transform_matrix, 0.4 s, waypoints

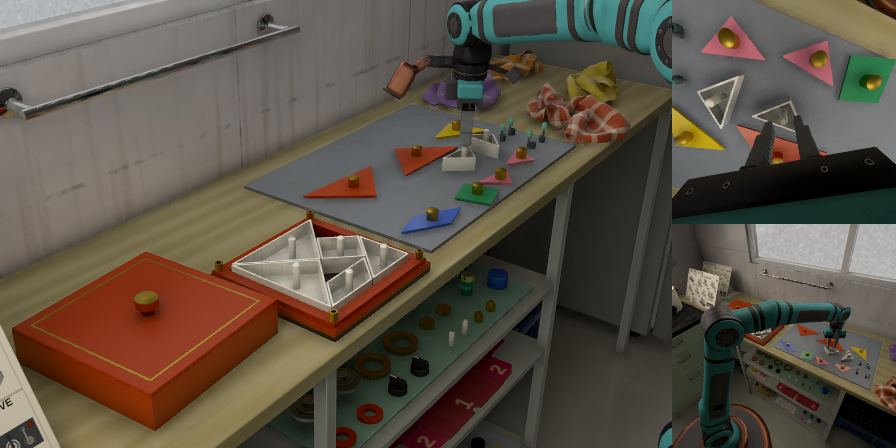R 679 -357 878, 0 0 -100, -50 87 0, 28. Base. Camera -25 1103 1507, 51 -73 -46, -82 -57 1
matrix: -0.868 -0.496 -0.002 0.679 -0.496 0.868 0.003 -0.357 0.001 0.004 -1.000 0.878; gripper: 0.028
base: 0.000 0.000 0.000

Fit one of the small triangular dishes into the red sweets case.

matrix: -0.868 -0.496 -0.002 0.680 -0.496 0.868 0.003 -0.357 0.001 0.004 -1.000 0.853
